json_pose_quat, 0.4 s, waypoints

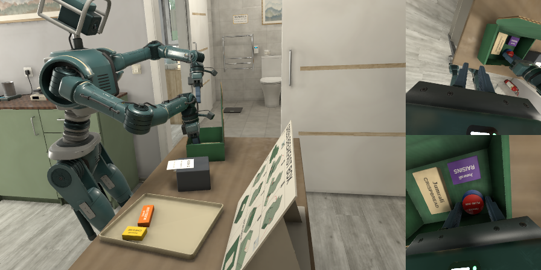R 485 -77 36, 17 0 -99, 0 -100 0, 53. L 486 190 183, -1 -34 -94, 0 -94 34, 24. Base. Camera 556 -1370 522, -4 95 -31, 100 2 -6
{"right": {"position": [0.485, -0.077, 0.036], "rotation": [0.000, 0.997, 0.001, 0.083], "gripper": 0.053}, "left": {"position": [0.486, 0.190, 0.183], "rotation": [0.175, 0.985, 0.001, -0.006], "gripper": 0.024}, "base": [0.000, 0.000, 0.000]}

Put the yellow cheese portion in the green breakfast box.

{"right": {"position": [0.476, -0.081, 0.081]}, "left": {"position": [0.486, 0.191, 0.183]}}
